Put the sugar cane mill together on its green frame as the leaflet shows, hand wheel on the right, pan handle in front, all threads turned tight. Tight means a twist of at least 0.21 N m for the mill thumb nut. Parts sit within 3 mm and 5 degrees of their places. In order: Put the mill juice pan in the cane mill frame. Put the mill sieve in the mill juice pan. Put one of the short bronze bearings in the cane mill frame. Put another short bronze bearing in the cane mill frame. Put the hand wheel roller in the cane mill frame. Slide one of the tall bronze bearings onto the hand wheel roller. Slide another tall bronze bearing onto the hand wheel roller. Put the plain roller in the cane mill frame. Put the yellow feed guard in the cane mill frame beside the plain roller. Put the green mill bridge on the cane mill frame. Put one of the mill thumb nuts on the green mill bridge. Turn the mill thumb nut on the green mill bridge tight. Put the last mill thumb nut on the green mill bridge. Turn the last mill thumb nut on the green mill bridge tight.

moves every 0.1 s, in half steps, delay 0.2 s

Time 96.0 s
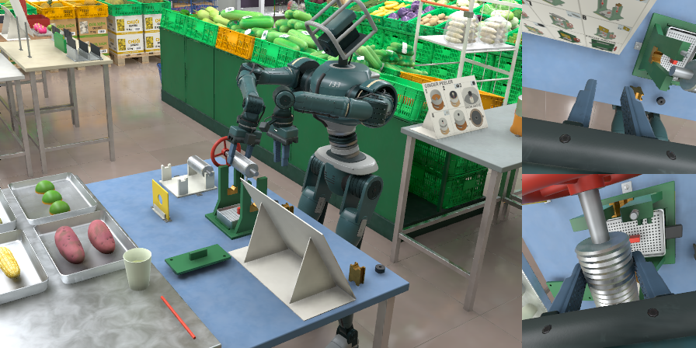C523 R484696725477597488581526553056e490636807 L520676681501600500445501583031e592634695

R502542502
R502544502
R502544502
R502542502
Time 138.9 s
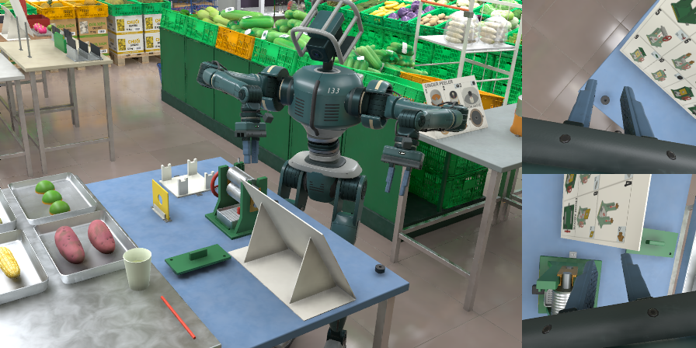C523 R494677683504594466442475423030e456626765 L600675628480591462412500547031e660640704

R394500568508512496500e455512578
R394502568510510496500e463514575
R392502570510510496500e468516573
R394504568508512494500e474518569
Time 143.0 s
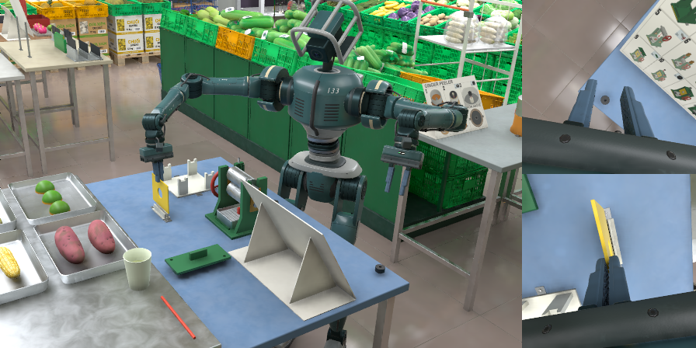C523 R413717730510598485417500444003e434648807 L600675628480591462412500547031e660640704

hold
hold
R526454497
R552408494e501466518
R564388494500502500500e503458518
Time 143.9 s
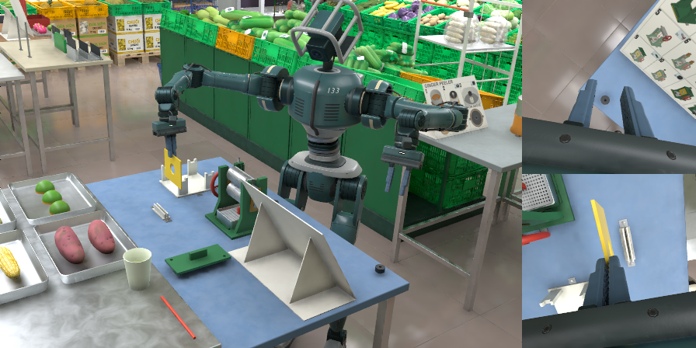C523 R427690729509598485416500445003e434639811 L600675628480591462412500547031e660640704

R586430493
R598452491e507470484
R608470488
R616484490
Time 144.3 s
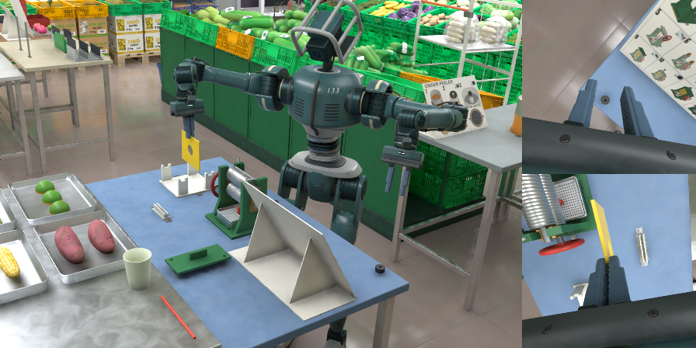C523 R445673728509598486416500445003e435634810 L600675628481591462412500547031e660640704

R620492490
R624496490
R624498490e518468449
R622496490e526462441
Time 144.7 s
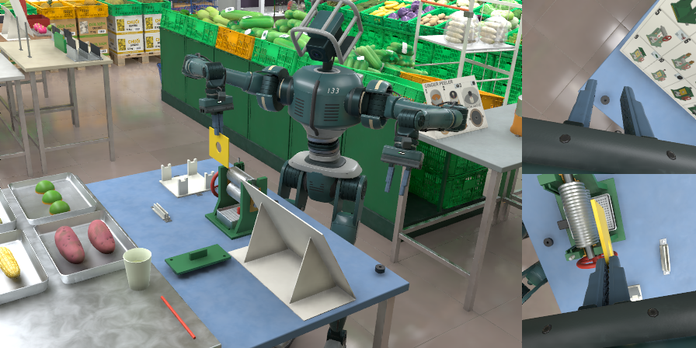C523 R471670727509599486416500445003e437628805 L600675628481591462412501547031e660640704

R614496490e528466439
R570498494500500500500
R522498497
hold
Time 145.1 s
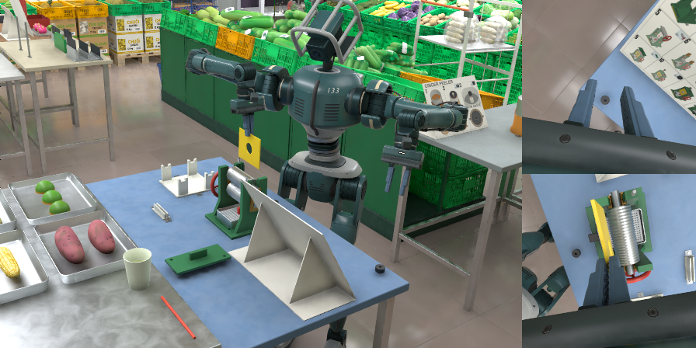C523 R496670726509599486416500445003e442621792 L600675628480591462412500547031e660640704

hold
hold
R500500500
R498508502498500498500
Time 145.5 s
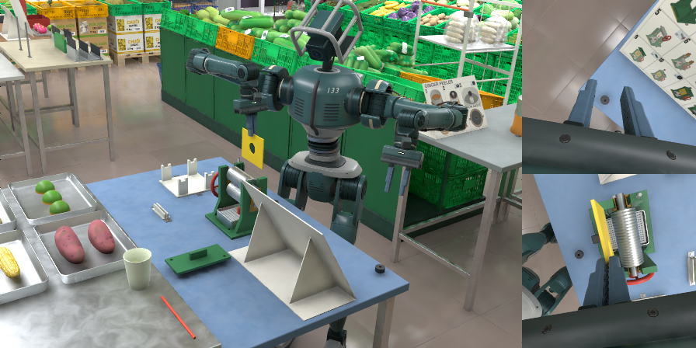C523 R497670726509599486416500445003e443620791 L600675628480591462412500547031e660640704

R498524504496500494500
R498530504494500494500
R500526502
R500518502
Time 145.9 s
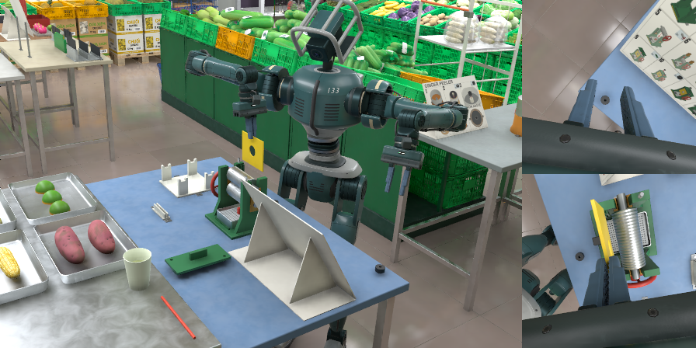C523 R497673726512598484416501445003e442622792 L600675628480591462412500547031e660640704

R496508506
R496502504502500502500
R502504498508498506500
R504508494508500506500
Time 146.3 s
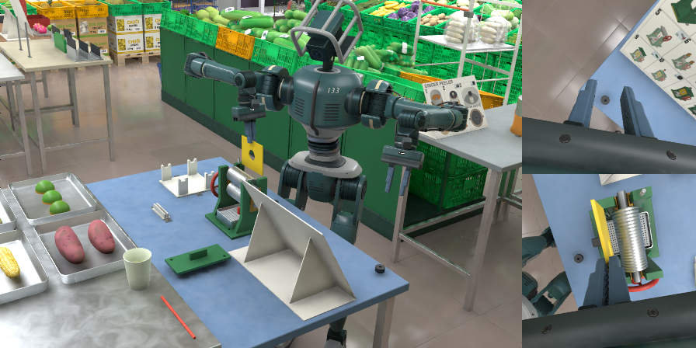C523 R496676727512598483416501445003e440625793 L600675628480591462412500547031e660640704

R502512496506500504500
R502510498
hold
R500500500
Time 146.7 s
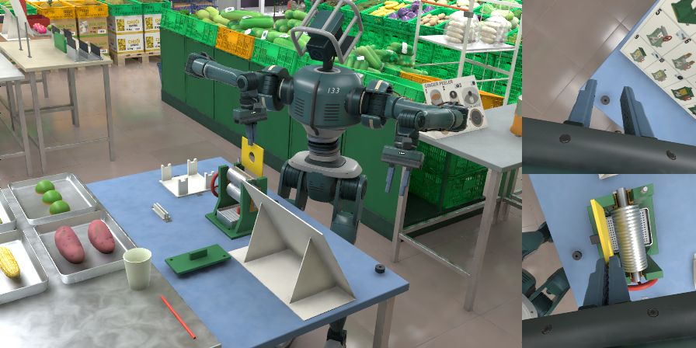C523 R497678726509599488416501445003e442624790 L600675628480591462412500547031e660640704

hold
hold
R500524500
R500548500
R500556502
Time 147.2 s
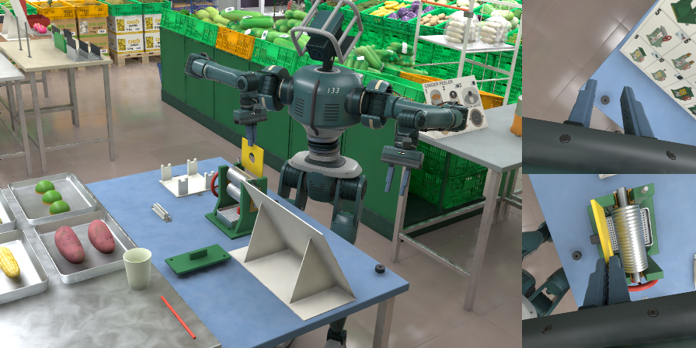C523 R497679726509599487416501445003e442624789 L600675628480591462412500547031e660640704

R500552500e498516494
R500554500e498516494
R500554500e498518492
R500552502
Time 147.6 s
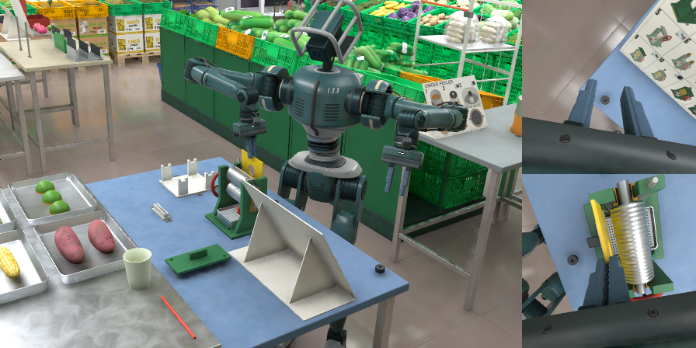C523 R497692726509599488416501445003e441628788 L600675628480591462412500547031e660640704

R500548502
R500536500
R500524500
R500510500
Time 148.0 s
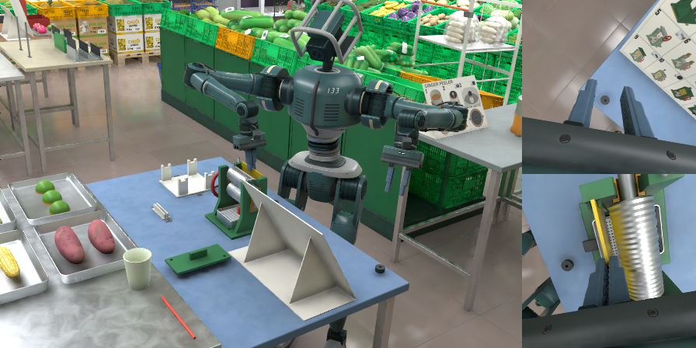C523 R497703726510599487416501445003e440633786 L600675628480591462412500547031e660640704

R500502500
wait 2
R500502500500500500510
R500502500500500500509
hold
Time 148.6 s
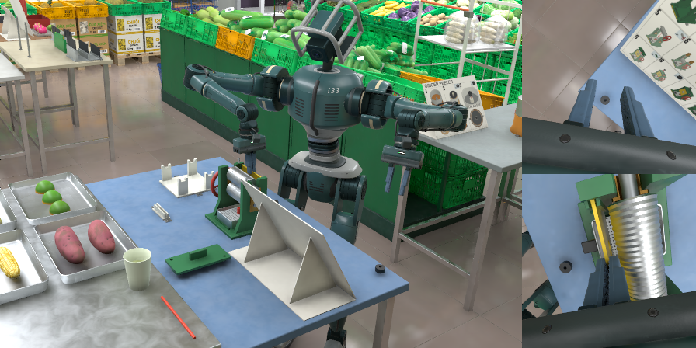C523 R497705726510599487416501445003e440634786 L600675628480591462412500547031e660640704

hold
R500490500
R500470500
R500446500
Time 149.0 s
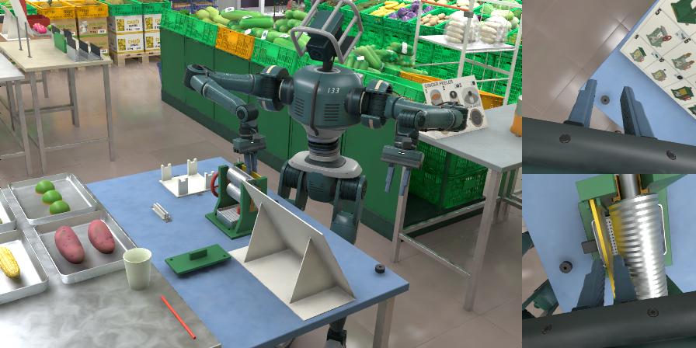C523 R497705726510599487416501445012e440635786 L600675628480591462412500547031e660640704

R500428500
R500438500
R500468500
hold
